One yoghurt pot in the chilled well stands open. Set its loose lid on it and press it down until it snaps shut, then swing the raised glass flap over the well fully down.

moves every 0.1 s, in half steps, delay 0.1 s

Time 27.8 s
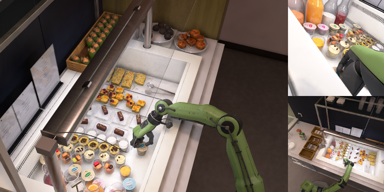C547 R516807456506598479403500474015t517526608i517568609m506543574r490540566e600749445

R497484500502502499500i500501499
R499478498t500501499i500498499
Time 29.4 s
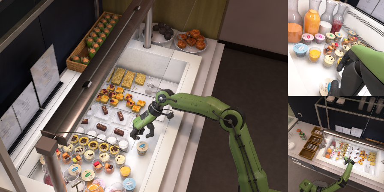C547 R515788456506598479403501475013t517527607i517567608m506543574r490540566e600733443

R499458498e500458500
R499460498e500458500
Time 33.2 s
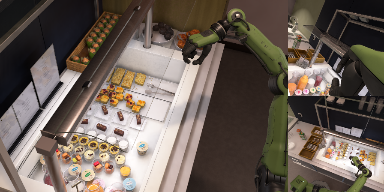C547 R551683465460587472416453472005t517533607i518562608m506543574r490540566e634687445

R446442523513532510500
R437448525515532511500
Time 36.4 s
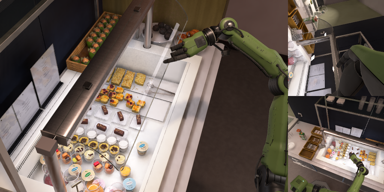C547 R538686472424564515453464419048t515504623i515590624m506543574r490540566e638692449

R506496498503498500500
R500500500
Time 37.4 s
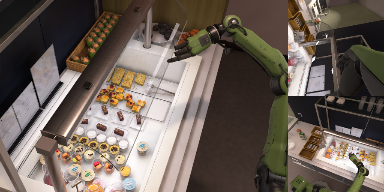C547 R540685471424563515454465418048t515504623i515590624m506543574r490540566e638692449

done
